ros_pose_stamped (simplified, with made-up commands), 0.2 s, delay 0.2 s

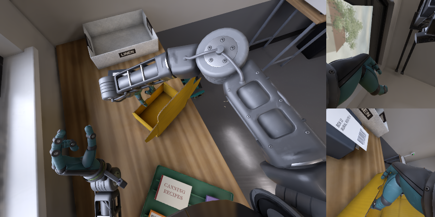R 512 -70 75, -35 -32 -88, 68 -73 0, 51, tips 15 2 124, 15 92 125, 6 44 74, -10 40 66. L 346 147 342, 71 -46 54, 12 -67 -73, 25, tips 15 -19 124, 16 -75 126, 6 -44 74, -10 -40 66. Base. Head -22 68. Camera 213 -21 644, 35 -14 -93, -37 -93 0
right_pose: {position: {x: 0.5120, y: -0.0698, z: 0.0746}, orientation: {x: 0.902, y: 0.357, z: -0.227, w: 0.088}}
right_gripper: {position: 0.0510}
right_thumb: {thumb_x: 0.0152, thumb_y: 0.0017, thumb_z: 0.1245}
right_index: {index_x: 0.0150, index_y: 0.0915, index_z: 0.1254}
right_middle: {middle_x: 0.0059, middle_y: 0.0439, middle_z: 0.0743}
right_ring: {ring_x: -0.0102, ring_y: 0.0402, ring_z: 0.0662}
left_pose: {position: {x: 0.3463, y: 0.1471, z: 0.3421}, orientation: {x: -0.329, y: 0.351, z: -0.852, w: 0.208}}
left_gripper: {position: 0.0247}
left_thumb: {thumb_x: 0.0151, thumb_y: -0.0195, thumb_z: 0.1244}
left_index: {index_x: 0.0155, index_y: -0.0746, index_z: 0.1255}
left_middle: {middle_x: 0.0062, middle_y: -0.0437, middle_z: 0.0739}
left_ring: {ring_x: -0.0102, ring_y: -0.0401, ring_z: 0.0660}
base: {forward: 0.0000, left: 0.0000, turn_left: 0.000}
head: {pan: -0.381, tilt: 1.182}

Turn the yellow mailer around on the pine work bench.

right_pose: {position: {x: 0.5100, y: -0.0936, z: 0.0744}, orientation: {x: 0.947, y: 0.212, z: -0.238, w: 0.051}}
right_thumb: {thumb_x: 0.0151, thumb_y: 0.0014, thumb_z: 0.1240}
right_index: {index_x: 0.0146, index_y: 0.0917, index_z: 0.1249}
right_middle: {middle_x: 0.0059, middle_y: 0.0439, middle_z: 0.0744}
right_ring: {ring_x: -0.0102, ring_y: 0.0402, ring_z: 0.0663}
left_pose: {position: {x: 0.3462, y: 0.1470, z: 0.3422}, orientation: {x: -0.329, y: 0.351, z: -0.852, w: 0.208}}
left_gripper: {position: 0.0244}
left_thumb: {thumb_x: 0.0151, thumb_y: -0.0196, thumb_z: 0.1246}
left_index: {index_x: 0.0150, index_y: -0.0740, index_z: 0.1252}
left_middle: {middle_x: 0.0062, middle_y: -0.0437, middle_z: 0.0741}
left_ring: {ring_x: -0.0102, ring_y: -0.0402, ring_z: 0.0657}
base: {forward: -0.0001, left: 0.0001, turn_left: 0.000}
